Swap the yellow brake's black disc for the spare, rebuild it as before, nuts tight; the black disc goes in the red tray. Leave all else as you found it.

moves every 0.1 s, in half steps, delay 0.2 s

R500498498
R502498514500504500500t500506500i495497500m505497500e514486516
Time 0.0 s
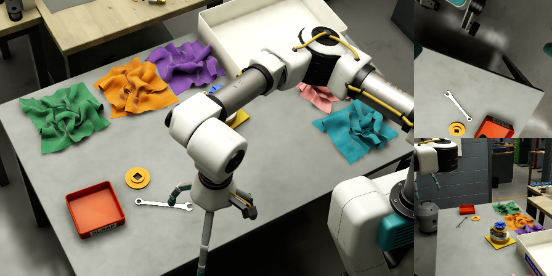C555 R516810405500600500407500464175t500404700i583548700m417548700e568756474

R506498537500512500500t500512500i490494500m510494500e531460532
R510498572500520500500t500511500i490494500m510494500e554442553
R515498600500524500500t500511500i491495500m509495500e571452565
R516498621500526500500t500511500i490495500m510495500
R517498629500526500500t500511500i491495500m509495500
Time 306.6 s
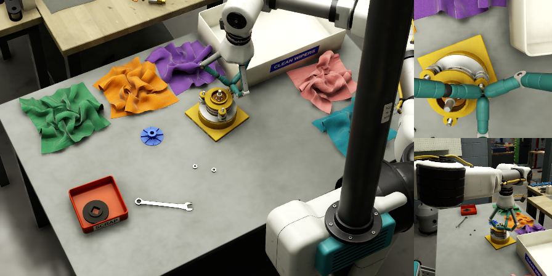C555 R533850526500600500599500487005t500492666i508504667m492504667e618764500

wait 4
R498498498
R498500498
R498506498
R498510498
R500512498
R500512498500506500500
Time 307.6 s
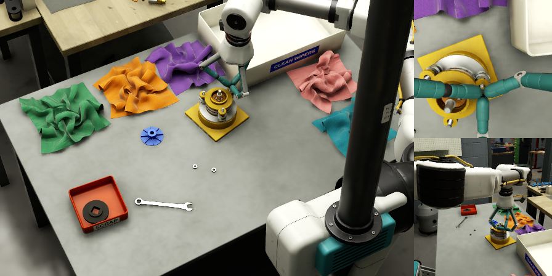C555 R533851526500600500599500487005t500492666i508504667m492504667e618764500

R498510498500538500500t500502498i497498498m503498498
R498504498500568500500
R498500498500564498500
R498500498500540498500
R498500498500518500500
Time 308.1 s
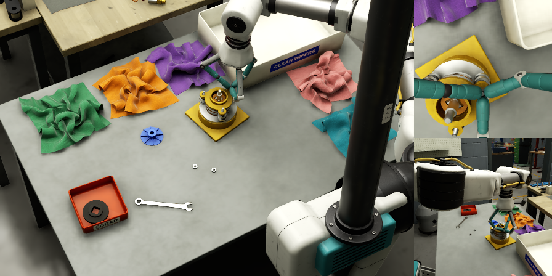C555 R533853526500600500594500465005t500492665i508504666m492504666e618766500

hold
R498500498500502500500
hold
Rt500501500i499499500m501499500
Rt500500501i499500500m500500501
Rt500499500i501500500m499500500
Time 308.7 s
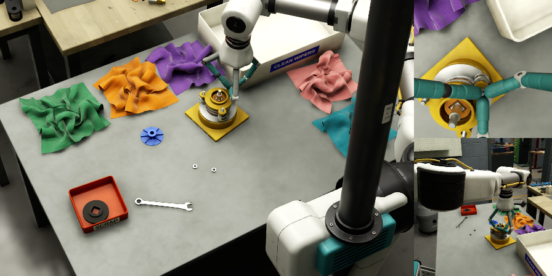C555 R533853526500600500589500454005t500492665i508504666m492504666e618766500

Rt500498500i502501500m498501500
Rt500497500m497501500
Rt500496500i503502500m497502500
R500496500t500496500
Rt500498501i503502500m498502500
Rt500498502i502501501
Rm498501501
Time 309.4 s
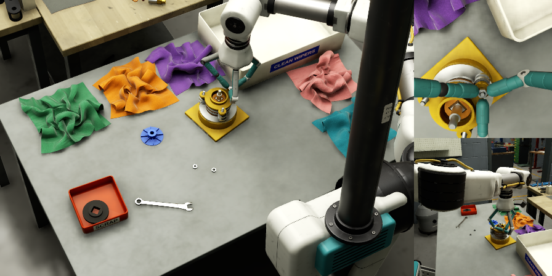C555 R533853526500600500589500454013t500487665i511506666m489506667e617766500

Rt500499501i501501501
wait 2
R499474496
R498454491
R494442478
R492446459
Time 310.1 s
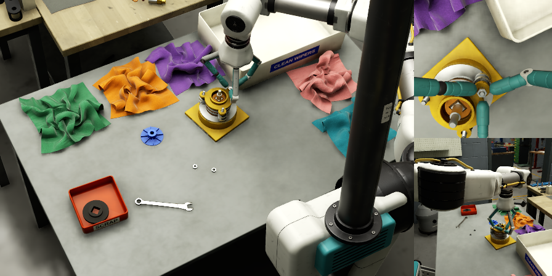C555 R533851526500600500589500454018t500485667i514508668m487508668e618766500

R484462431
R480474404e498486502
R476488382
R474494374500498500500
R473496369
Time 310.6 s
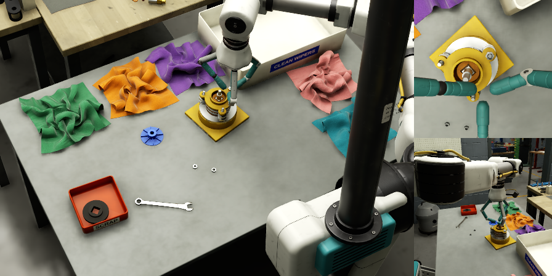C555 R531843514500600500589500454018t500485667i514508668m487508668e618762500

R473498369
R473502371498498500500
R475510380
R480526402498498500500
R485542427
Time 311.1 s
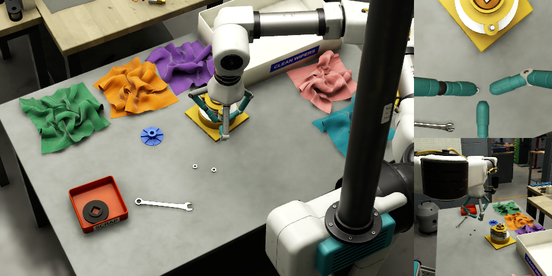C555 R525843488500600501589500455018t500485667i514508668m487508668e614761500

R491566455498498500500
R497584477500498500500e489540496
R500588490
R500576498500498500500
R500550498500498500500
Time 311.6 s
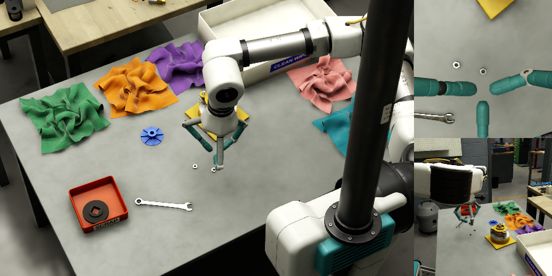C555 R523855476500600500590500456018t500485667i514508668m487508668e607767500

hold
hold
hold
R498498498
hold
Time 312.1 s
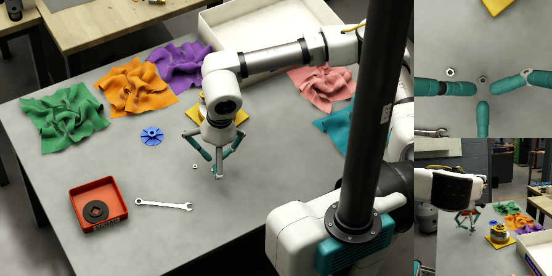C555 R523863476500600500590500457018t500485667i514508668m487508668e607772499

R498500498500492500500
R498508498500480500500
R500514500500468500500
R500520500500462500500
R500524500500458500500
R500526498500458500500
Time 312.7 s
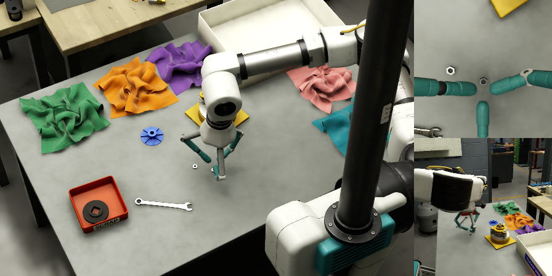C555 R523865476500600500595500468018t500485667i514508668m487508668e606773499

R498524498500458500500
R498522498500458500500
R500518498500464500500
R500514498
R500510498
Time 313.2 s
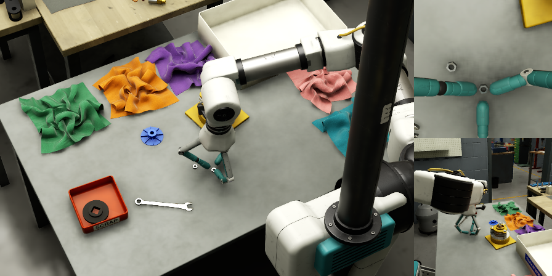C555 R523870476500600500600500498018t500485667i514508668m487508668e606774499

R498508498
R498506498
R500506498
R500504500
R500502500
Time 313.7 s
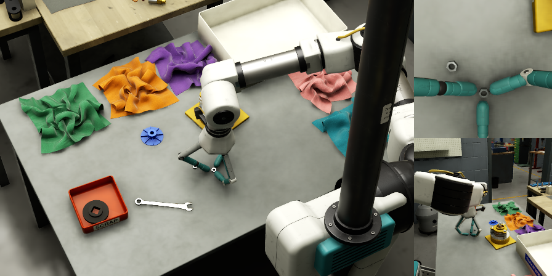C555 R523873476500600500600500505018t500485667i514508668m487508668e605776498

Rt500499501
Rt500504501i496498500m504498500
hold
Rt500504501i496497500m504498500
Rt500504500i496497500m504497500
Rt500504500i496497500m504497500
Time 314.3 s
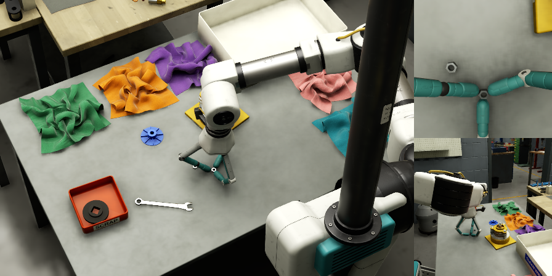C555 R523873476500600500600500505011t500489667i511506668m489506668e605776498

Rt500501499i498499498m502499498
Rt500502498i495498496m505498496
Rt500503498
Ri496498498m504498498
hold
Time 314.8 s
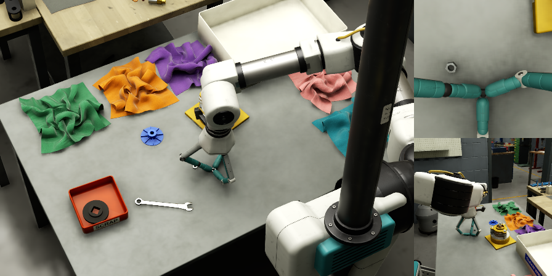C555 R523873476500600500600500505006t500491667i509505667m492505667e605776498

hold
R500482498
R500462498
R498434498502502500500
R498412498500506500500e508452508
R498396500500508500500
R497390505500508500500
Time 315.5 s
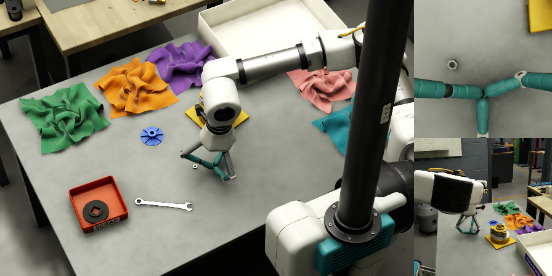C555 R523869477500600500600500504005t500492666i508504667m492504667e606774499

R496394518500508500500
R493404533500508500500
R491430551500508500500
R489454569500508500500
R485476587500508498500
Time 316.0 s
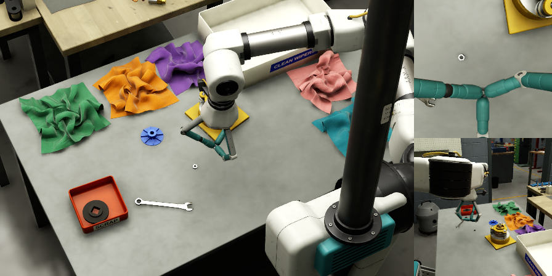C555 R523848479500600500600500499005t500492666i508504667m492504667e608762500

R485488599500510498500
R483494605500508500500
R483496609502508500500
R483498609502508500500
R483502607502508500500
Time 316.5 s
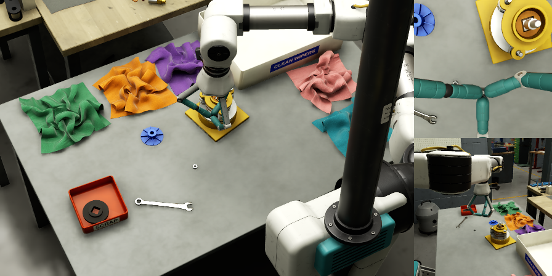C555 R520842497500600500600499492005t500492666i508504667m492504667e608760500

R484510595
R487522577502504500500
R491536551
R496542528
R498534510
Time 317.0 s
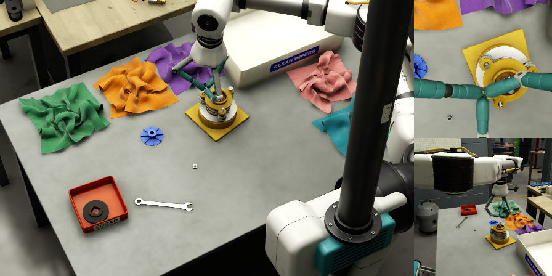C555 R516844518500600499599500488005t500492666i508504667m492504667e603761500

hold
hold
hold
hold
R500500498
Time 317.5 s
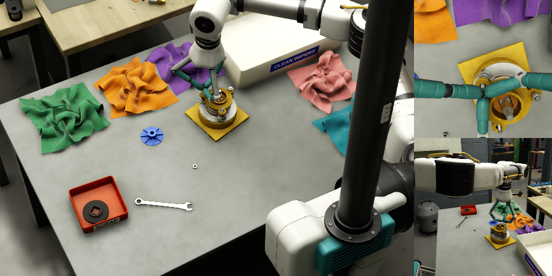C555 R516850522500600500599500487005t500492666i508504667m492504667e601764500

R500502498
R500506498
R500510498
R500512498
R498514498500506500500
R498510498500538500500e498504500
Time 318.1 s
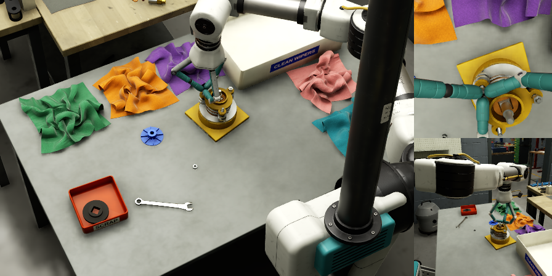C555 R516851522500600500599500487005t500492666i508504667m492504667e601765500

R498504498500570500500e498502500
R500502498500566500500
hold
hold
hold
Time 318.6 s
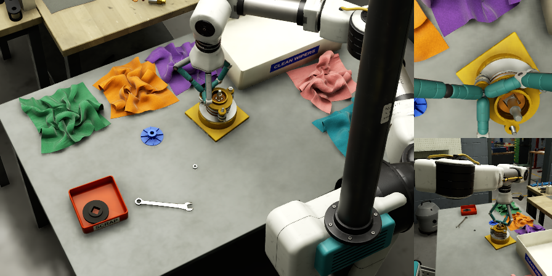C555 R516853522500600500591500458005t500493666i508505667m492505667e601765500

hold
hold
R500498498
Ri496498498m505497498
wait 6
Ri497499498m503498498
Rt500501500i499500500m501499500
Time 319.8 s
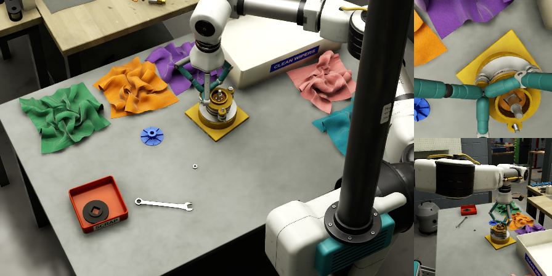C555 R516853522500600500589500455005t500492666i508504667m492504667e601765500

R498500498t500499500i501500500m499500500
Rt500498500i502501500m499501500
Rt500497500m498501500
Rt500497500i503502500m497502500
Rt500495501i504502500m496502500
Ri503502500m497502500
Rt500497501
R500498498t500498501
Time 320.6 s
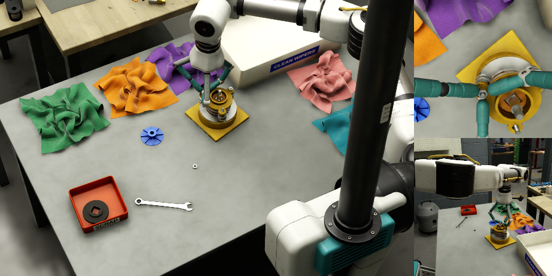C555 R516853522500600500589500454015t500487666i513507667m488507667e601765500

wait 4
R499474496
R498452491
R497440477
R495444456
R492462423500490500500
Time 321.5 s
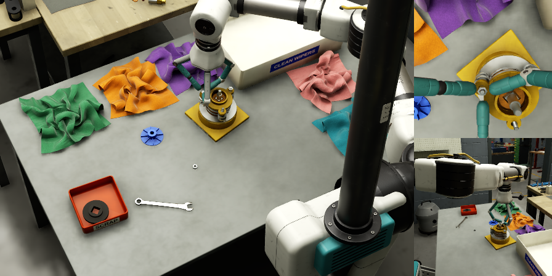C555 R516850522500600500589500454018t500484667i513507667m487508667e602764500

R488476395500480500500
R486488374500472500500
R487494364500468500500
R487502364500466500500
R488508368498466500500
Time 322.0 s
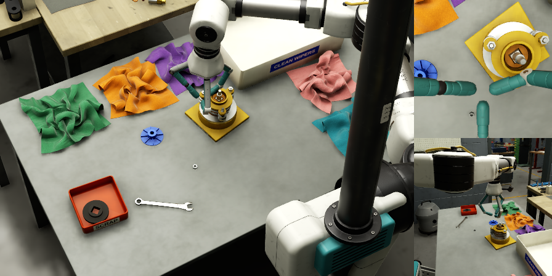C555 R514843507500600500593501462018t500484667i513507667m487508667e603761500

R489524389498468498500
R492540416498468498500
R495564448498468500500
R496584472500466500500e489540496
R499588487500466500500e493542494
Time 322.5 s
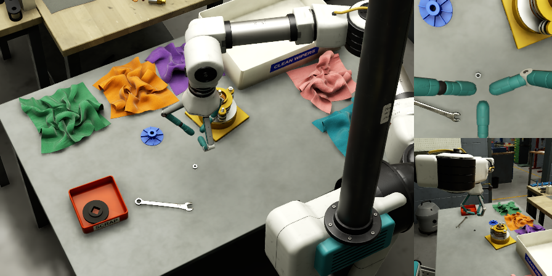C555 R512846482500600500599500485018t500484667i513507667m487508667e598763500

R499578496500468500500e495536495
R500552498500478500500
hold
hold
hold
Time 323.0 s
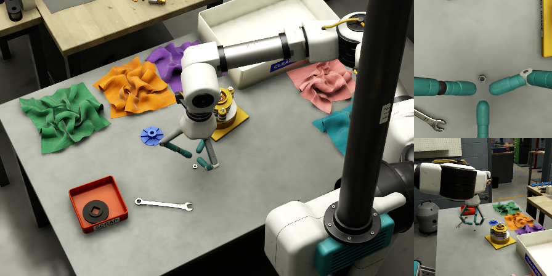C555 R512862479500600500600500508018t500484667i513507667m487508667e596770499

hold
R499518496500490500500
R499536496500480500500
R499546496500480500500
R498544498
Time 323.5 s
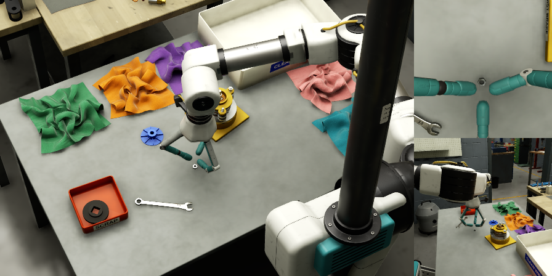C555 R512865479500600500599500512018t500484667i513507667m487508667e596771498

R499536496
R499526496
R498514498
hold
hold
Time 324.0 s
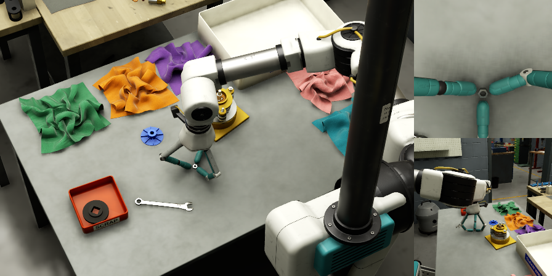C555 R511873478500600500598500519018t500484667i513507667m487508667e595775497

Rt500502500i498499500m502499500
Rt500504500i496498500m504498500
Rm504498500
Rt500504501i496498500m504498500
Rt500504501i496498500m504498500
Rt500499501i499500500m500499500
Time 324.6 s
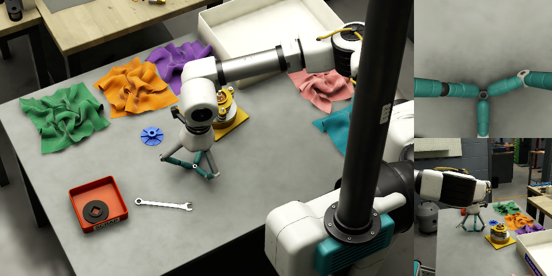C555 R511873479500600500598500519010t500489666i510506667m490506667e595776497

Rt500500499i497498498m503498498
Rt500502498i496497497m505497497
hold
Rt500503499i496498498
hold
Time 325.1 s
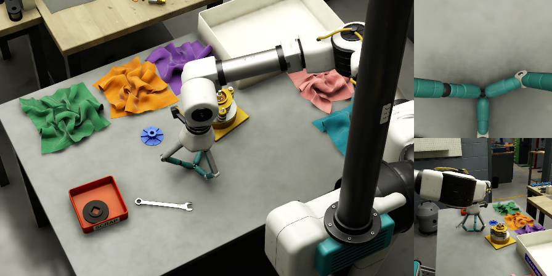C555 R511873479500600500598500519006t500490666i508504667m492504667e595776497

hold
R500484498
R500464498
R498436498500506500500
R498412498500512500500
R500398500500516500500
R503394505500518500500
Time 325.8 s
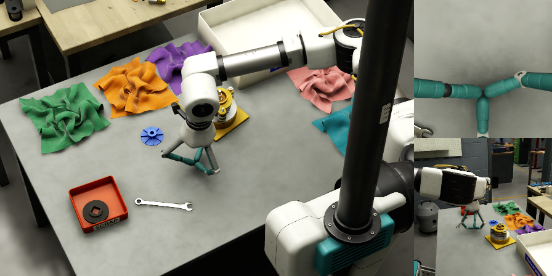C555 R511867478500600500598500518005t500491666i508504667m493504667e595774498

R507396514500518500500
R513404525500518500500
R524426542500518500500
R533448556500518498500e544470505
R540472572500520498500e550480505
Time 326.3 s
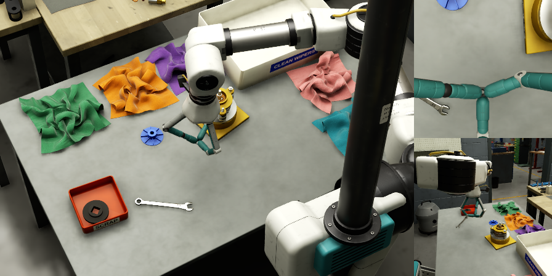C555 R513847482499600500600501505005t500491666i508504667m493504667e599764500

R545486584500520498500
R550496591500518500500
R552500591500516500500
R546510580500512500500
R537522565
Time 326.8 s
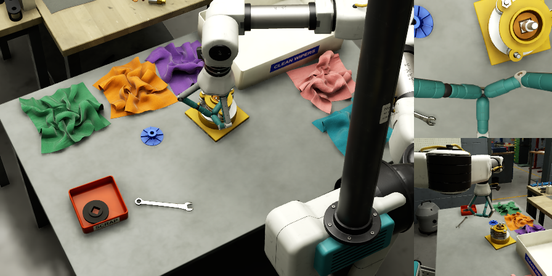C555 R522842498500600500600500492005t500491666i508504667m493504667e609759501

R524536542
R511544523
R505534507
hold
hold
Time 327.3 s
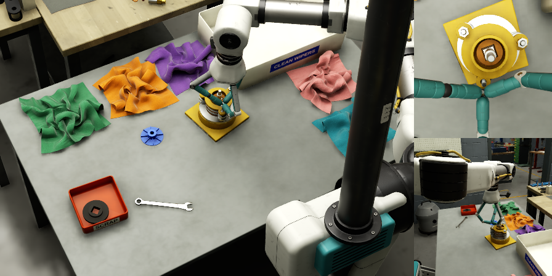C555 R528848509500600500599500488005t500491666i508504667m493504667e615762500

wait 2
R500500498
R500502498
R500506498
R498510498
R498514498
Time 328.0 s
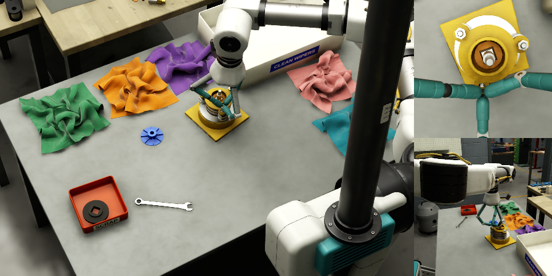C555 R528850509500600500599500488005t500491666i508504667m493504667e616763500

R498514498500506500500
R500508498500540500500
R498502498502570500500
R498502498500566500500
hold
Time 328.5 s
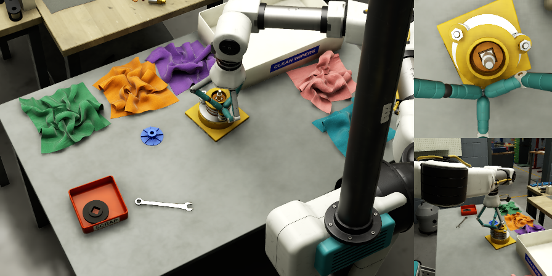C555 R528853509500600500598500482005t500492666i508504667m493504667e615765500

R500502498500518500500
hold
hold
hold
hold
